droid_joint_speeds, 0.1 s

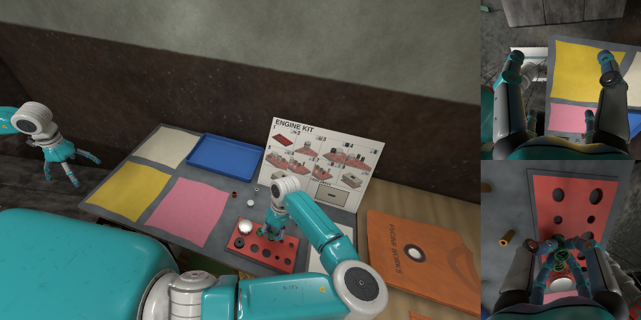R joints 38 92 -39 116 -81 91 88, 337 -435 57, -19 2 -98, -60 79 13, 19, tips 0 -16 123, 17 0 123, 0 16 123, -15 0 123. L joints 99 83 -72 129 -67 90 113, 343 268 203, 0 0 -100, 71 70 0, 126, tips 0 73 123, 73 0 123, 0 -73 123, -73 0 123. Torso joints 362. Base. Camera -24 -373 782, 68 12 -72, 20 -98 3

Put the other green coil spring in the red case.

[-0.05, 0.03, -0.01, 0.04, -0.09, -0.08, 0.02, 0.97, 0.000, 0.000, 0.000, 0.000, 0.000, 0.000, 0.000, 0.000, 0.000, 0.000, 0.000, 0.000, 0.00, 0.00, 0.00, 0.00, 0.00, 0.00, 0.00, 0.00, 0.000, 0.000, 0.000, 0.000, 0.000, 0.000, 0.000, 0.000, 0.000, 0.000, 0.000, 0.000, 0.000, 0.000, 0.000, 0.00]
